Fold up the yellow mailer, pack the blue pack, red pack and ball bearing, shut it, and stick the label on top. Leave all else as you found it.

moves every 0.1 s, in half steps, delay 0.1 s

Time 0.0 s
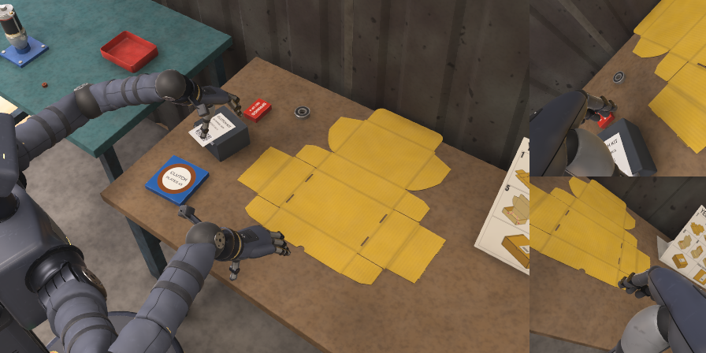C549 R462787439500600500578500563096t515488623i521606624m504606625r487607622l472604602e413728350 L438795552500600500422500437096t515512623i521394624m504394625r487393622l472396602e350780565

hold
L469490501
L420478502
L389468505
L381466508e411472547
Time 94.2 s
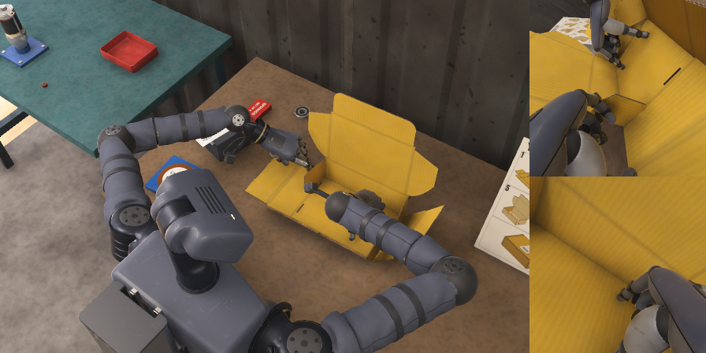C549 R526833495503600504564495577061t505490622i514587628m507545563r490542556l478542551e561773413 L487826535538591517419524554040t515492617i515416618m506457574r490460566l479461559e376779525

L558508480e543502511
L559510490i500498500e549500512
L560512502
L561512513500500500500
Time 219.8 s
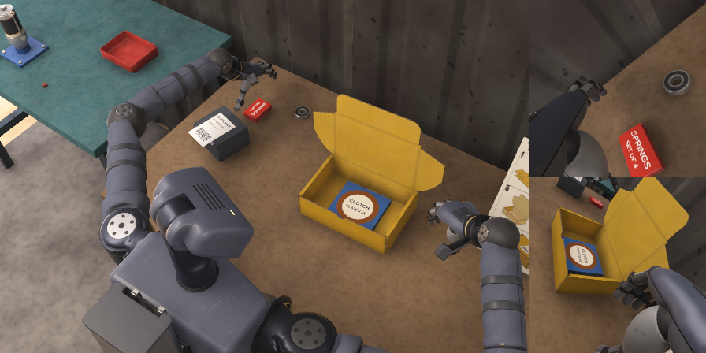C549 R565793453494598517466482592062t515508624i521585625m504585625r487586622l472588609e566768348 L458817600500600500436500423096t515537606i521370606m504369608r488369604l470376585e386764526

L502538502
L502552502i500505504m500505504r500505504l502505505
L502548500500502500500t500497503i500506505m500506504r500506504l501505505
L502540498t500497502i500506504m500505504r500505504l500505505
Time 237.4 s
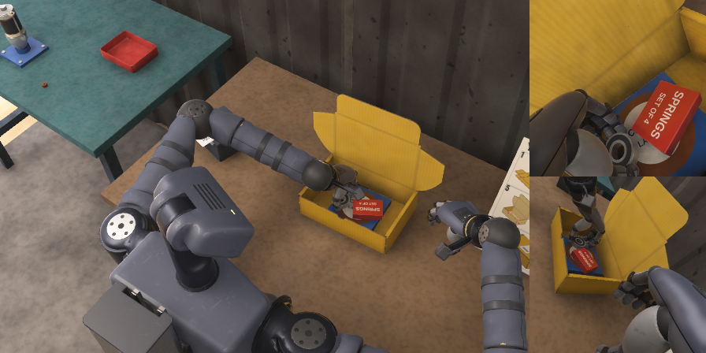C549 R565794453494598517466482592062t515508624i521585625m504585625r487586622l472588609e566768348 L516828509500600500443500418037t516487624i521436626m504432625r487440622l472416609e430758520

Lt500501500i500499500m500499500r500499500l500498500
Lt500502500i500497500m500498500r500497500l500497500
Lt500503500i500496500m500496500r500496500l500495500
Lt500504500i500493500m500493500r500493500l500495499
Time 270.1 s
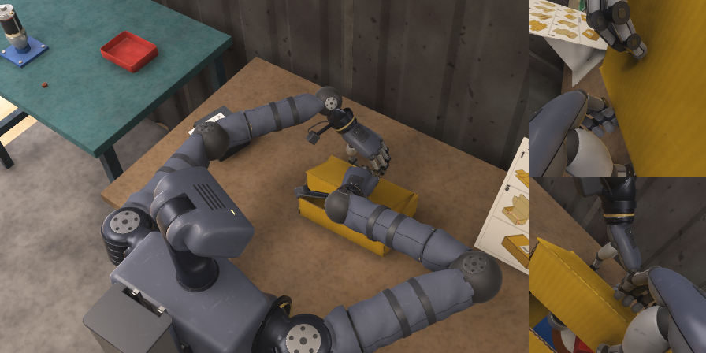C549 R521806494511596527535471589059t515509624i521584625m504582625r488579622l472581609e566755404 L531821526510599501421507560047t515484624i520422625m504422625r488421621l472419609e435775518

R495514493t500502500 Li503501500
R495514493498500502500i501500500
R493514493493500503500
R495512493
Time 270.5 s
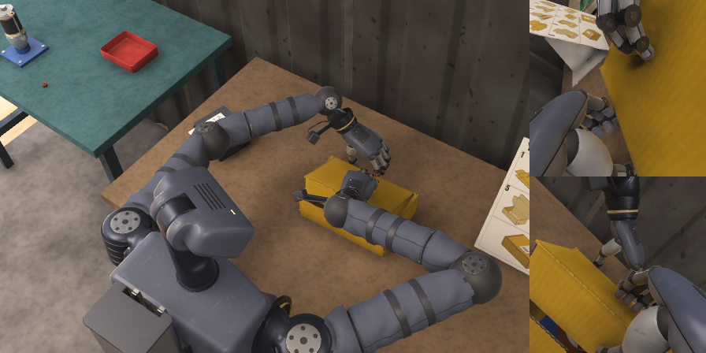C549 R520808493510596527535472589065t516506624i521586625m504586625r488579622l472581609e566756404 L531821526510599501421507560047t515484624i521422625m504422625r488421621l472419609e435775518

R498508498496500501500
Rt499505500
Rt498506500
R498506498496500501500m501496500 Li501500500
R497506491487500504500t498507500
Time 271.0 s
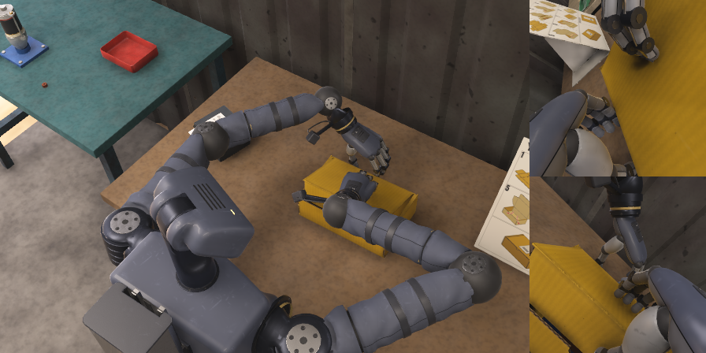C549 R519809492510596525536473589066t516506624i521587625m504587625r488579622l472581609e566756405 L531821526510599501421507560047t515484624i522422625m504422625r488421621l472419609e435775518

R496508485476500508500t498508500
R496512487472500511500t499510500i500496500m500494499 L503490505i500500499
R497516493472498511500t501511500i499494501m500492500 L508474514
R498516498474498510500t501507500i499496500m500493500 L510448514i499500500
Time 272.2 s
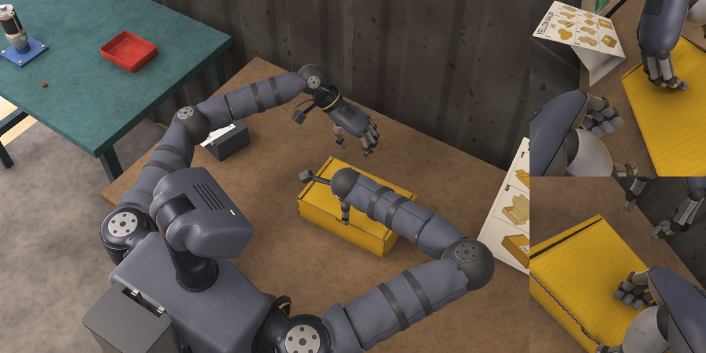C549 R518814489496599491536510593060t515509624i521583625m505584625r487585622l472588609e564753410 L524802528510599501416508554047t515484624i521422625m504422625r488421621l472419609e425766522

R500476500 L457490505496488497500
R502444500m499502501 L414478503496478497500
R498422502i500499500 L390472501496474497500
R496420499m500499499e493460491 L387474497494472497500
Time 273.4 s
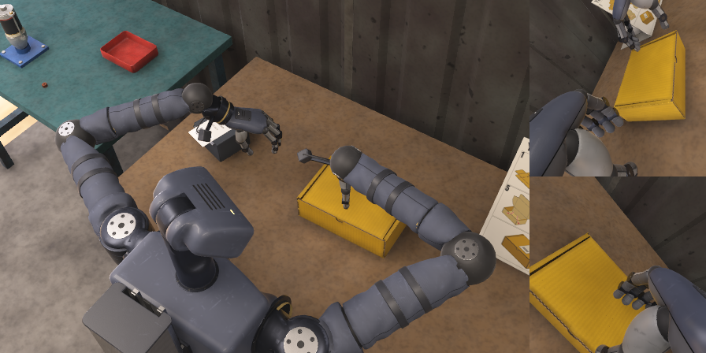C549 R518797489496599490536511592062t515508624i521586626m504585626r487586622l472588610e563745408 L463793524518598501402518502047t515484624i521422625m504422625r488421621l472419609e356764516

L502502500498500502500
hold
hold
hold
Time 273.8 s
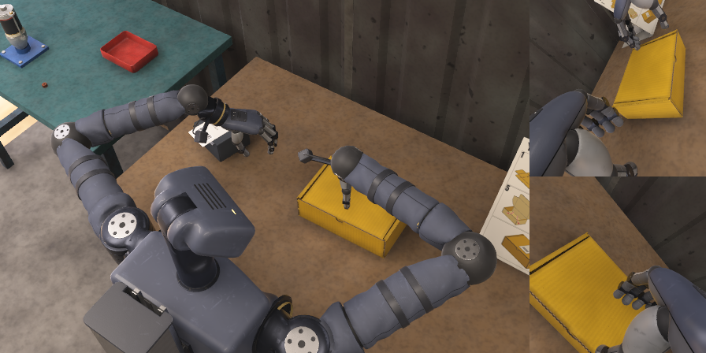C549 R518797489496599490537511592062t515508624i521586626m504585626r487586622l472588610e563745408 L462794524518598500402518501047t515484624i521422625m504422625r488421621l472419609e353764514

L498498500
R500498498 L498498502
hold
hold
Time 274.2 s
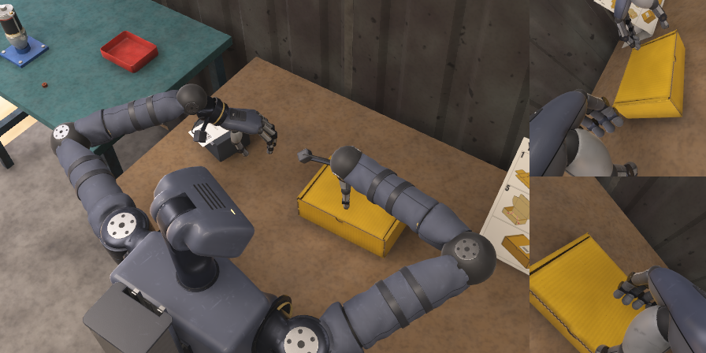C549 R518797489496599490537511592062t515508624i521586626m504585626r487586622l472588610e563745408 L462793524518598500402518501047t515484624i521422625m504422625r488421621l472419609e353764514

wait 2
R500498500 L500498498
R500490500e500490500 L500488498e500488500
R500476500e500474500 L500474500e500472500
R500462500e500462500 L500462500e500462500
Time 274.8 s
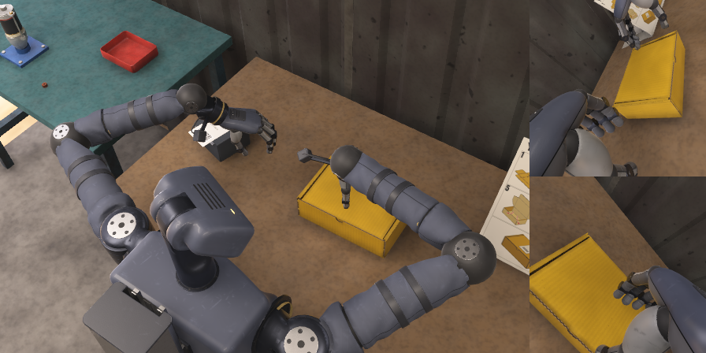C549 R518796489496599490537511592062t515508624i521586626m504585626r487586622l472588610e563744408 L462792524518598500402518501047t515484624i521422625m504422625r488421621l472419609e353763514

R500452500e500458500 L500452498e502458500
R500450500e500456498 L500450500e502458500
R500456498e500458498 L500456500e500458500
R498462498e500460500 L500460500e500460500
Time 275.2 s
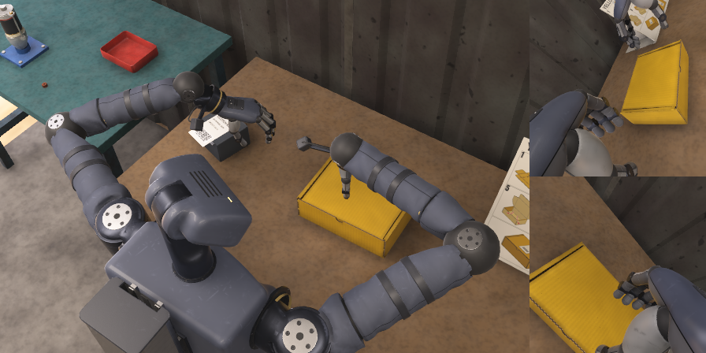C549 R518786489496599490537511592062t515508624i521586626m504585626r487586622l472588610e562734408 L462782524518598500402518501047t515484624i521422625m504422625r488421621l472419609e353754514

R500460500e500460500 L500458500e500460500
R500460500e500460500 L500460500e500460500
R500460500e500460500 L500460500e500460500
R500460500e500462500 L500462500e500460500
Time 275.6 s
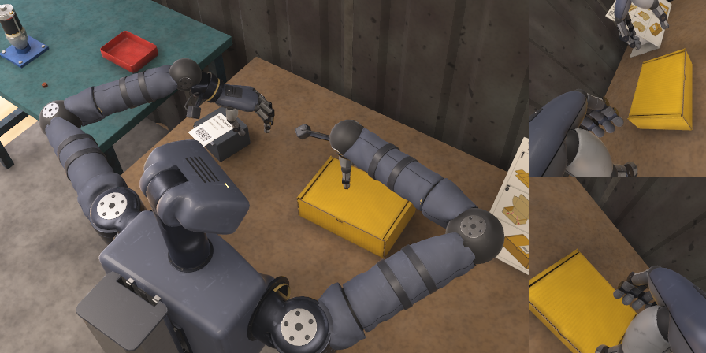C549 R518777489496599490537511592062t515508624i521586626m504585626r487586622l472588610e562725408 L462773524518598500402518501047t515484624i521422625m504422625r488421621l472419609e353745514

R500464500e500464500 L500464500e500462500
R500466500e500464500 L500464500e500464500
R500470500e502466500 L500470498e498466500
R500480500e502474500 L498482498e498472500
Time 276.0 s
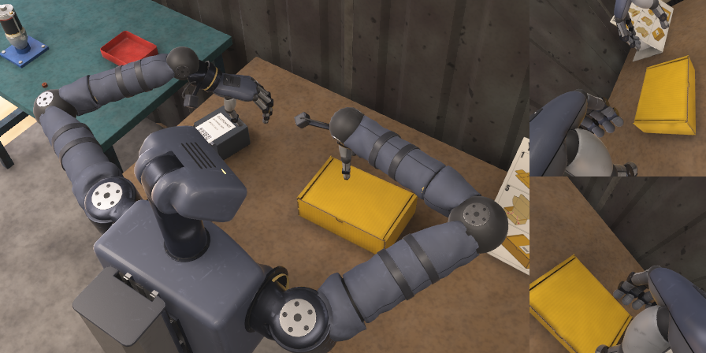C549 R518769489496599490537511592062t515508624i521586626m504585626r487586622l472588610e562717408 L462765524518598500402518501047t515484624i521422625m504422625r488421621l472419609e353736514

hold
hold
R500500500
hold
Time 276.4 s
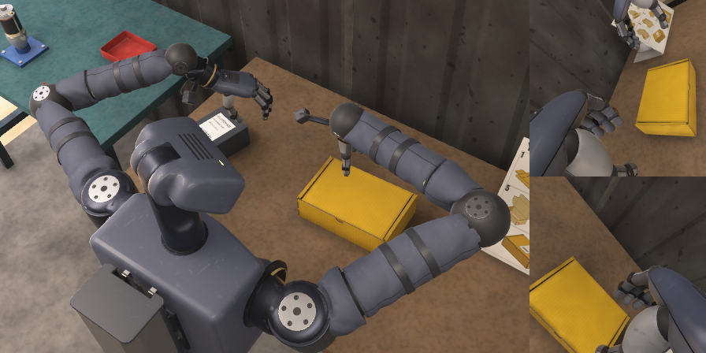C549 R518766489496599490536511592062t515508624i521586626m504585626r487586622l472588610e563714408 L462763524518598500402518501047t515484624i521422625m504422625r488421621l472419609e352733514

L500498500
B497500500
B486500500
B470500500
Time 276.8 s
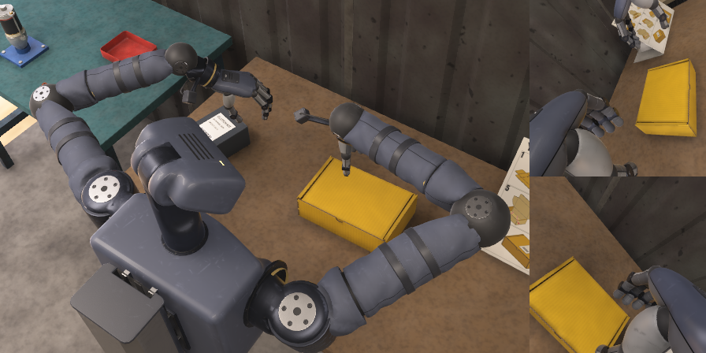C549 R518766489496599490537511592062t515508624i521586626m504585626r487586622l472588610e562714407 L462763524518598500402518501047t515484624i521422625m504422625r488421621l472419609e352733513

B457500500
B451500500
B452500500
B459500499
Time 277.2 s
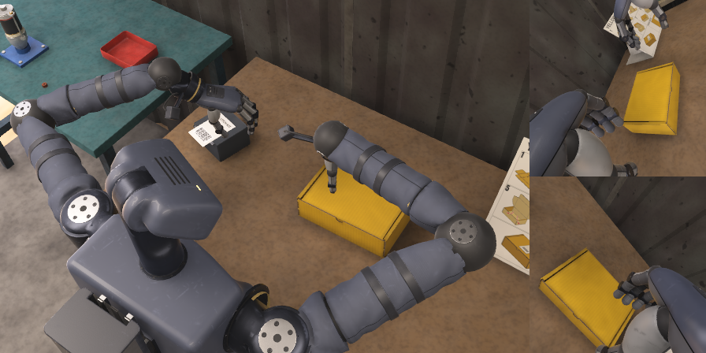C549 R508766475496599490536511592062t515508624i521586626m504585626r487586622l472588610e552714394 L451762510518598500402518501047t515484624i521422625m504422625r488421621l472419609e342733499

B472500499
B488500500
hold
hold
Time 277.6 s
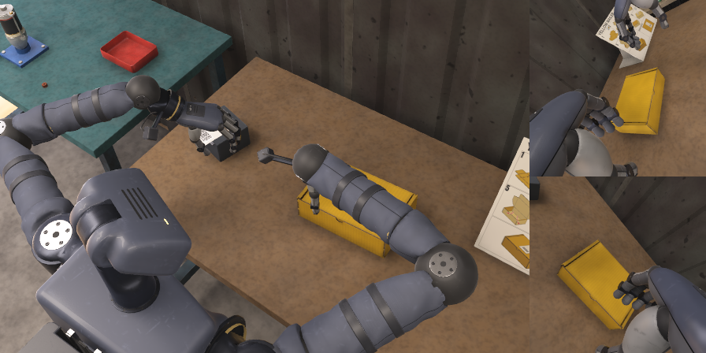C549 R500766464496599490537510592062t515508624i521586626m504585626r487586622l472588610e545714383 L444762499518598500402518501047t515484624i521422625m504422625r488421621l472419609e335733489

Lt500501500i500498501m500499500 B500500500
Lt500507501i500492502m500495501r500506498l500501500
Lt500516501i501484501m500486501r500522488l503516498
Lt500523499i502477498m501478500r502538464l506536483
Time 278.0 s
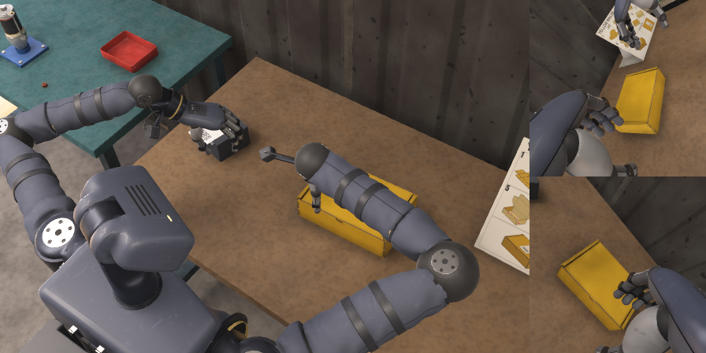C549 R501766465496599490537511592062t515508624i521586626m504585626r487586622l472588610e545714383 L444763500518598500402518501051t515486625i521419626m504421626r488422621l472420609e335733489

Lt500521498i502483498m502477499r503532455l506540461
Li501489498r502515459l504525457
Li501495499
Ll500499487
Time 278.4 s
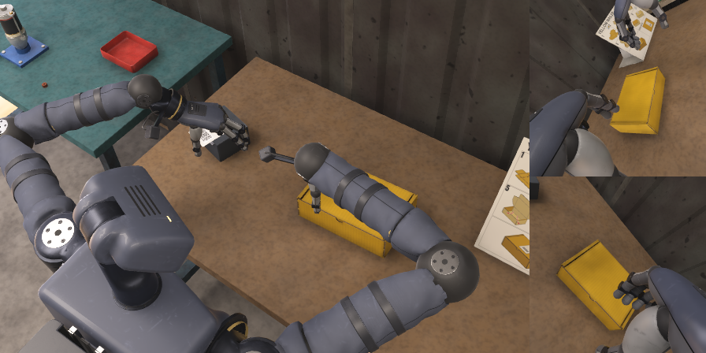C549 R501766465496599490537511592062t515508624i521586626m504585626r487586622l472588610e545714383 L444763500518598500402518501096t515511623i523396625m506395626r490460571l479463569e335733489

hold
Lr500500499l500499497
hold
hold
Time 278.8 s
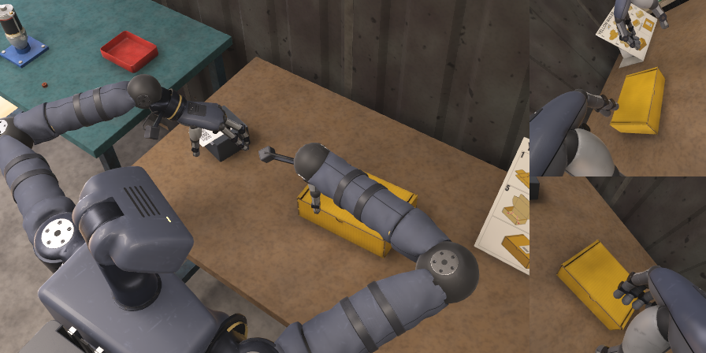C549 R501766465496599490537511592062t515508624i521586626m504585626r487586622l472588610e545714383 L444762500518598500402518501096t515512623i524394624m506394625r490460567l478461561e335733489

Ll500500499
hold
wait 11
R538522503504480499500t500506500i500496500m500494500r500494500l500495500 L496522510500480490500t500490501i500509501m500506500
R578542505509460497500t500512500i500489500m500488500r500488500l500489500 L495542519500462478500t500484501i500515501m500512500
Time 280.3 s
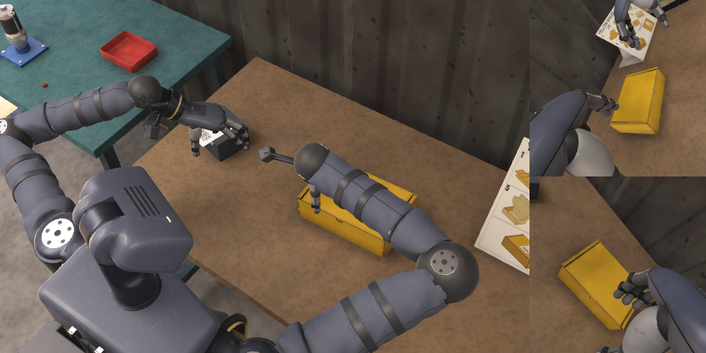C549 R501766465496599490537511592062t515508624i521586626m504585626r487586622l472588610e545714383 L444762500518598500402518501096t515512623i524394624m506394625r490460566l478461560e335733489

R595550504511454498500t500512500m500488500r500488500 L492550523501456474500t500485501i500514501m500512500
R593548504512456500500t500511500i500488500m500487500r500488500l500491499 L488550524501456474500t500488500i500511500m500512500
R581544504510460500500t500510500i500493500m500494500r500494500l500491499 L483548526502462478500t500486500i500512500m500512500
R570538504510464500500t500504500i500493500m500494500r500494500l500496500 L481544527505466481500t500486500i500511500m500512500
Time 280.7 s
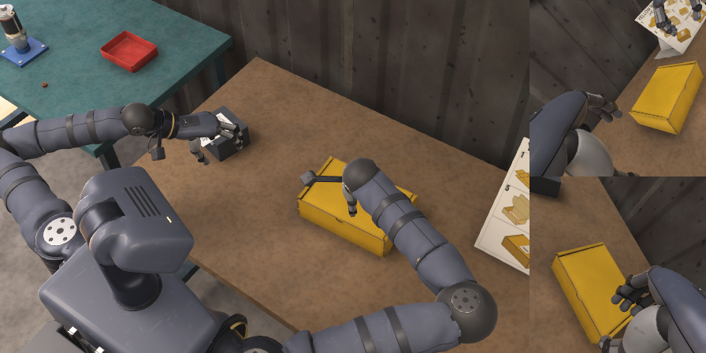C549 R519776466499600496505504600038t515520624i521575626m504572626r487573622l472576609e552726370 L443773505534594508411535471072t515495624i524410626m506407625r490460566l478461560e326737482

R564534505510466500500t500503500i500495500l500496500e507528473 L481542527507468483500t500487500i500511500m500512500
R564534505508468501500i500497499 L481540527507470483500t500490500i500512500m500512500
R564532503508470501500t500507499i500495499m500497499 L481540529507470483500t500492500i500510500m500512500
R564534503508468501500t500502500i500499500m499500500l500499500 L480542533509470483500t500498500i500506500m500505500
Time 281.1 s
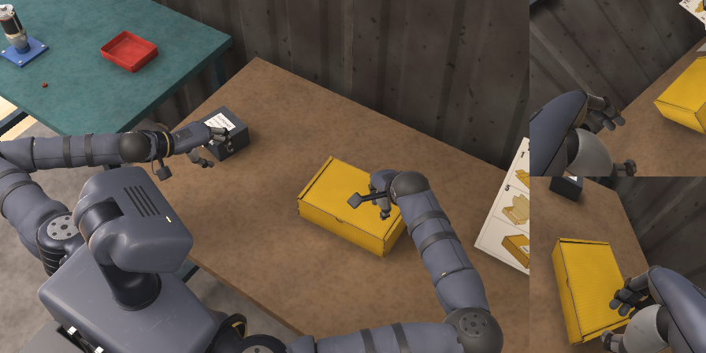C549 R534784467499600503479497598026t515525624i521567626m504566626r487567622l472570609e553733364 L439782512543588521426548452041t515480624i524424626m506422626r490460566l478461560e322740478

R568538504508464501500m500501500 L475548538511466484500t500498500i500503500m500505500
R574542507508462503500 L472552544513464484500t501497499i500503499m500502499r500500499e508536501
R576542507508462503500 L469552547515464484500t500499500i500501500m500502500
R576540507508462503500 L465558549517462485500t500497499i500502499m500502499
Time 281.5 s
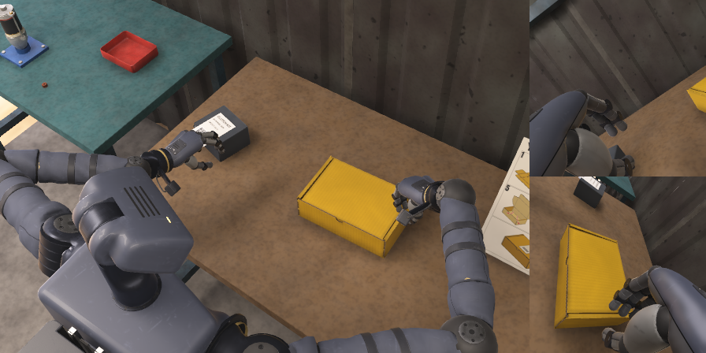C549 R549792468495600508454491589023t515528624i521566626m504566626r487567622l472569609e553742367 L434792520546580538446559441030t515476624i524431625m506430625r490460566l478461560e322745478

R562534505506468503500 L465558551517462485500t500501500i500499500m500501500
R532518502504484501500 L461564558519460485500
L455570563522456488500t500501501
L452570565524456490500
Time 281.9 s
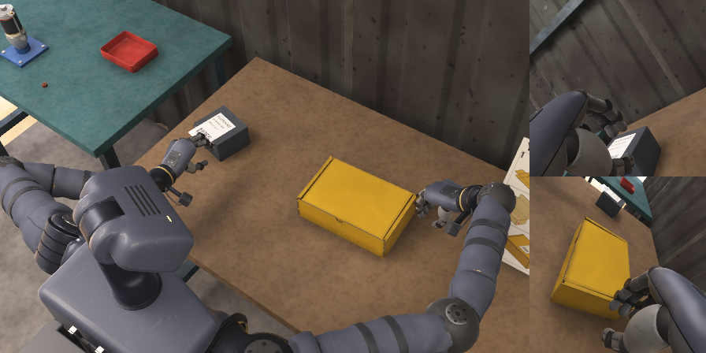C549 R561799469490599511437485576024t515528624i521566626m504567626r487567622l472569609e549749378 L426805534541568560472572437028t515475624i524432625m506431625r490460566l478461560e327756480

L460560554520464491500
L481532529511480496500
L494508509
hold
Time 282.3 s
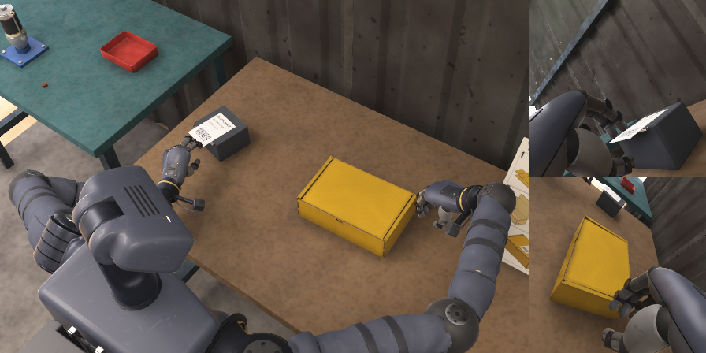C549 R561799469491599511437486576024t515528624i521566626m504567626r487567622l472569609e550749378 L418816545528557577493582443028t515475625i524431625m506431625r490460566l478461560e334768481

hold
hold
hold
hold
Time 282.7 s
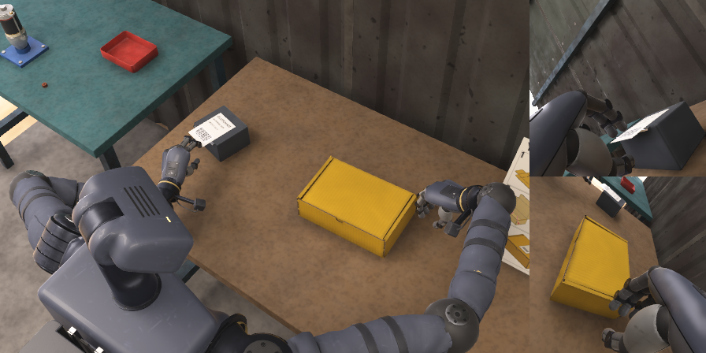C549 R562799469491599511437486576024t515528624i521566626m504567626r487567622l472569609e550749378 L417816545527557578493582443028t515475625i524431625m506431625r490460566l478461560e334768481

hold
R502500498 L502500498
hold
hold
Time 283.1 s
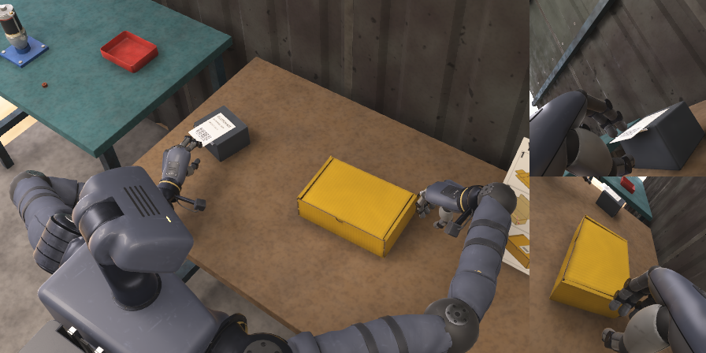C549 R562799469491599511437486576024t515528624i521566626m504567626r487567622l472569609e550749378 L418816545527557578493582443028t515475625i524431625m506431625r490460566l478461560e334769481

hold
L501498518
L502498537e508494510
L501498539
L502498533
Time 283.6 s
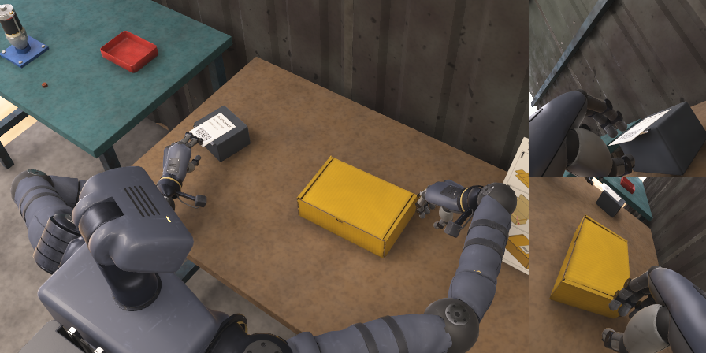C549 R562799469491599511437486576024t515528624i521566626m504567626r487567622l472569609e550749378 L418816549527557578493582443028t515475625i524431625m506431625r490460566l478461560e336768482

L501500527
L502498525
L502498523
L502500521
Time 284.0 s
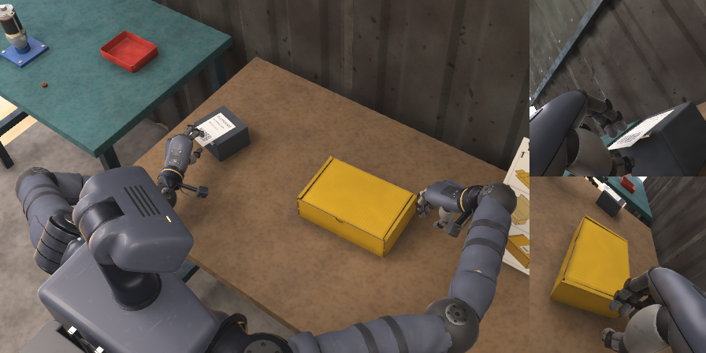C549 R562799469491599511437486576024t515528624i521566626m504567626r487567622l472569609e550749378 L419816556527557578493582443028t515475625i524431625m506431625r490460566l478461560e337768483

L502500514
hold
hold
hold
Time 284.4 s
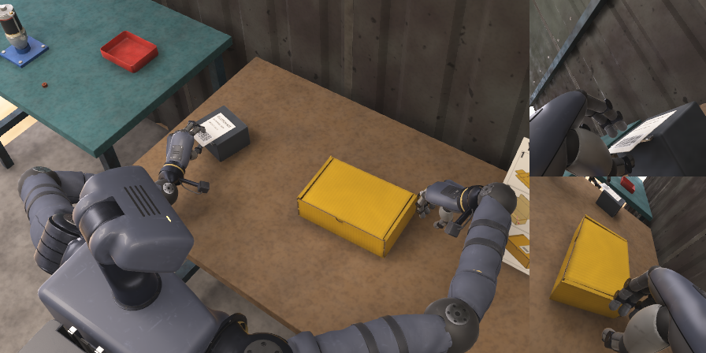C549 R562799469491599511437486576024t515528624i521566626m504567626r487567622l472569609e550749378 L419816559527557578493582443028t515475625i524431625m506431625r490460566l478461560e339769484

Lt500494499i500504500m500504500
hold
Lt500494500i500504500m500504500
Li500504500m500504500
Lt500497500i500504500m500504500
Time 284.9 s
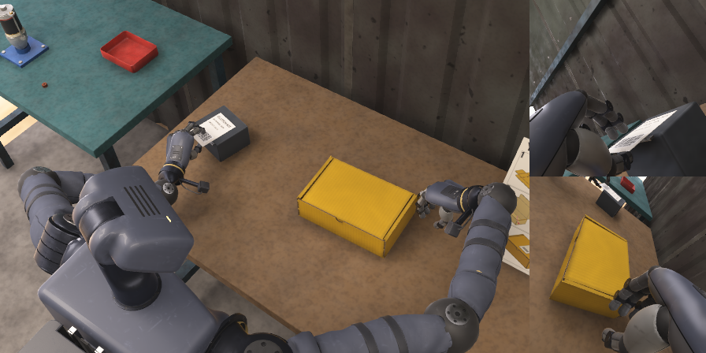C549 R562799469491599511437486576024t515528624i521566626m504567626r487567622l472569609e550749378 L419816559527557578493582443019t515470624i524435625m506435625r490460566l478461560e338769484

Lt500496500i500504500m500504500
Lt500496500i500504500m500504500
Lt500496500i500504500m500504500
Lt500496500i500504500m500504500
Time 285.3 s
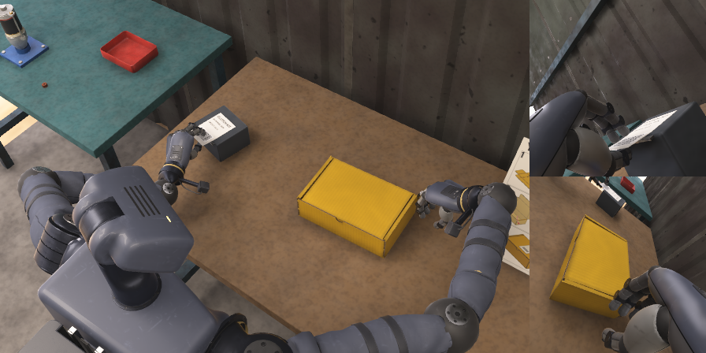C549 R562799469491599511437486576024t515528624i521566626m504567626r487567622l472569609e550749378 L419816559527557578493582443011t515466624i524440625m506440625r490460566l478461560e338769484

Lt500496500i500505500m500505500
Lt500496500i500505500m500505500
Lt500496500i500505500m500505500
Lt500498499i500502500m500501499
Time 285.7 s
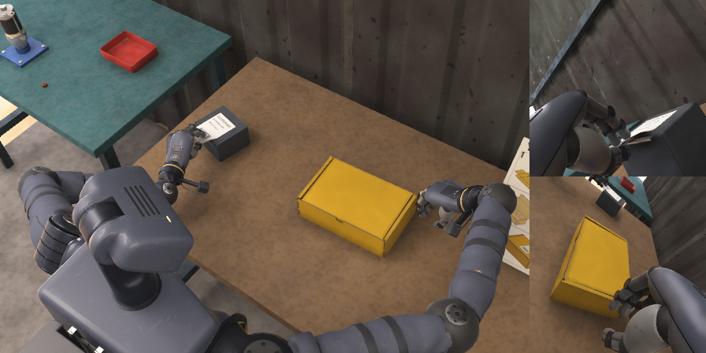C549 R562799469491599511437486576024t515528624i521566626m504567626r487567622l472569609e550749378 L419816559527557578493582443002t515463625i524445625m506445626r490460566l478461560e338769484

Lt501483493i498506497m499507496r500500499l501500499
Lt504468484i496513493m499514491r500500497l501500497
Lt506459476i495518491m498521488
Li496516491r500500497
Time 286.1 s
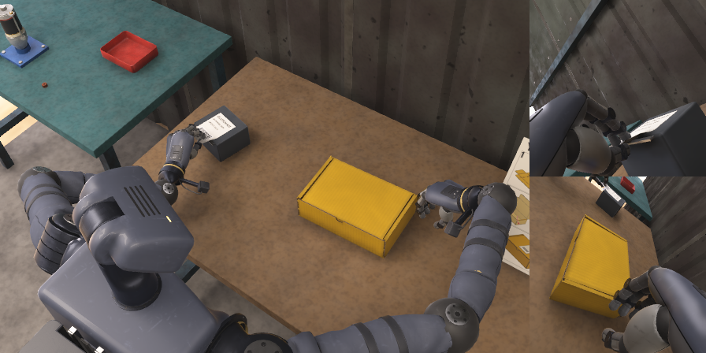C549 R562799469491599511437486576024t515528624i521566626m504567626r487567622l472569609e550749378 L419816559527556578493582443000t515460624i523449624m507444625r490460565l479461558e338769484

Lt505463478m496521488r500500497l501500497
L498502500i496515492m496522487
Lt507464478i496514493r500500497
L496502499r500499497l500500498
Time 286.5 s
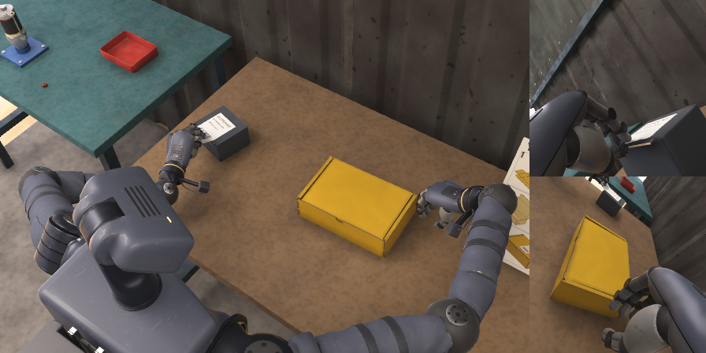C549 R562799469491599511437486576024t515528624i521566626m504567626r487567622l472569609e550749378 L420815559528556578492583444000t514458623i523451623m507444625r490460561l479461555e339769484

hold
Lt509465479i499517491r500499498l500499498
hold
Lr499499498
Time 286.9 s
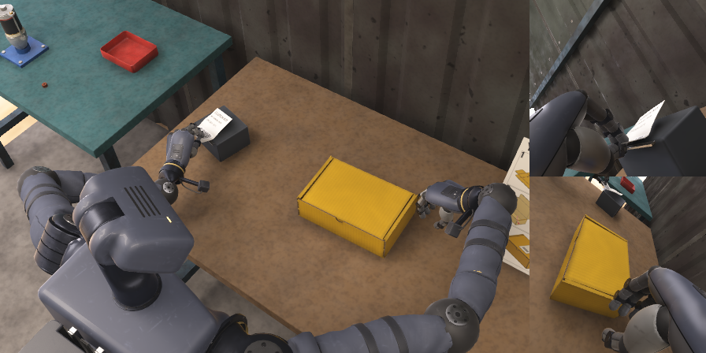C549 R562799469491599511437486576024t515528624i521566626m504567626r487567622l472569609e550749378 L420814559528556578493582444000t513457623i520450624m507446625r490459558l479461553e338769484

R496498499 L498498500i497515492l500499499
R494496497 L500486500
R494496497 L504472503
L505464505t508466479r500498499l500499499
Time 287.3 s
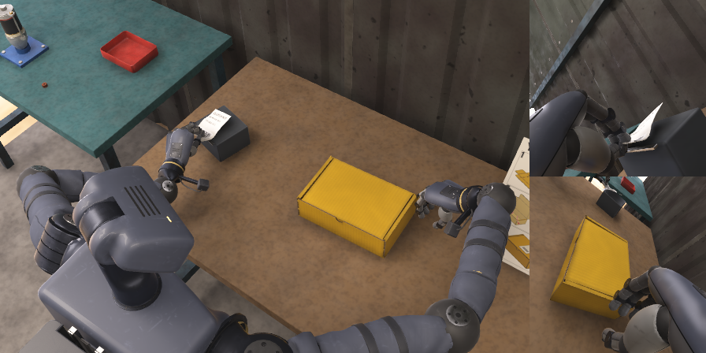C549 R561799469491599511437486576024t515528624i521566626m504567626r487567622l472569609e550749377 L419813559528556578493582444000t514456623i523450624m507447624r490459556l479459552e338768484

L509456508t507472485i497512494m498514491
L514450511t506477489i498510495m498512493
L514444511t507477489i498511495e498476510
L509438508i500513494
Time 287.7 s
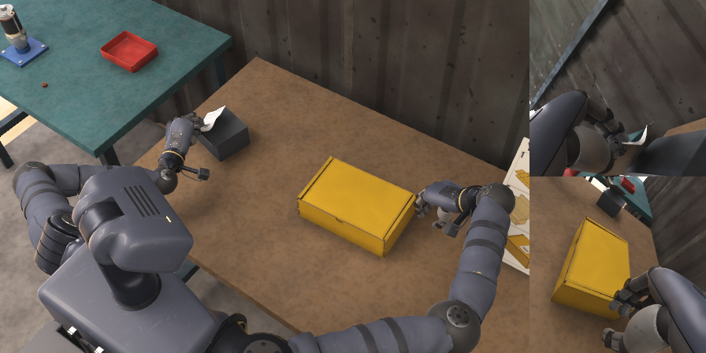C549 R561799468491599511437486576024t515528624i521566626m504567626r487567622l472569609e550749377 L421804561527557578493582443000t513456622i520449624m507449624r490457556l478458551e337764485

R500498498 L512432500
L522430492500502500500i498511495m496512492
L542446481500504500500
L573474466500506500500i496509496m496513492
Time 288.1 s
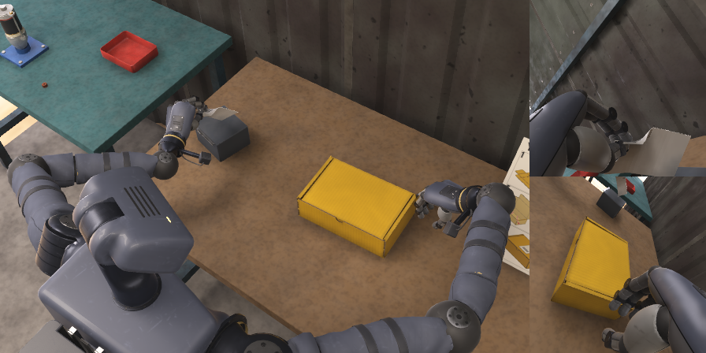C549 R561798468491599511437486576024t515528624i521566626m504567626r487567622l472569609e550749376 L425789561528557577492582443000t516456623i525450624m509449624r490457556l478458551e336759486

L595494456500508500500i497511495e557526524
L602500451500508500500
L600500450500508500500
L600500450500508500500
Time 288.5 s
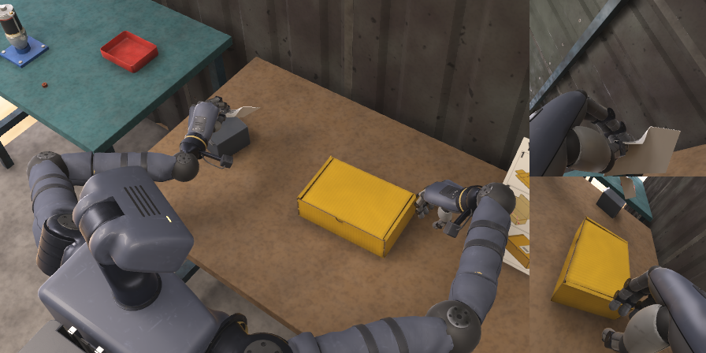C549 R561799468491599511437486576024t515528624i521566626m504567626r487567622l472569609e550749376 L444786552532557576489582443000t515456623i522449624m508449624r490457556l478458551e347764491

L600500452500508500500e578528516
L598500452500508500500e583524512
L598500452500508500500e582524506
R500500500 L600502452500510500500e585522503
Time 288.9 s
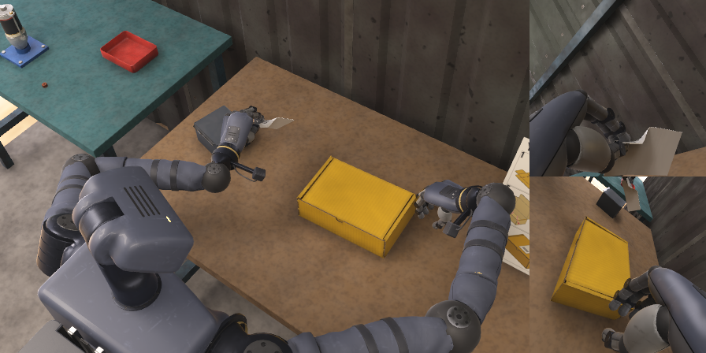C549 R561799468491599511437486576024t515528624i521566626m504567626r487567622l472569609e550749376 L466786540536557574486582444000t515456623i522449624m507449624r490457556l478458551e364771493

L600500450500510498500e587520499
L598498450500508498500e588518493
L598498452500508500500e591514487
L598500452500508500500e590510483
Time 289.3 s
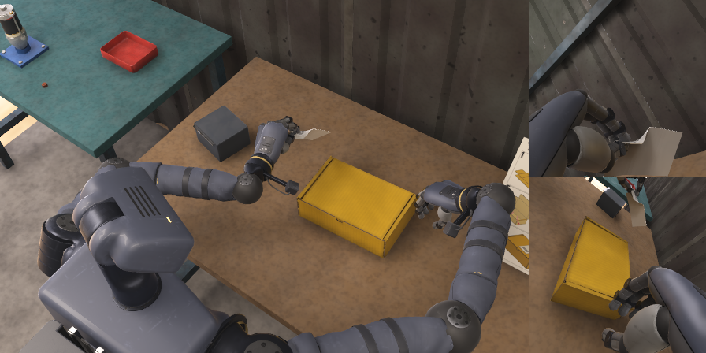C549 R561799468491599511437486576024t515528624i521566626m504567626r487567622l472569609e550749376 L488786529541557571483582445000t515456623i522449624m507449624r490457556l478458551e384776493

L598500452500508500500t507475487i498513493e589506479
L598498452500510500500t507477488i498512494e588504475
L598498450500510500500t507475487i498513494e586500470
L598500450500508500500t507471484i497514493m497515490e587496464
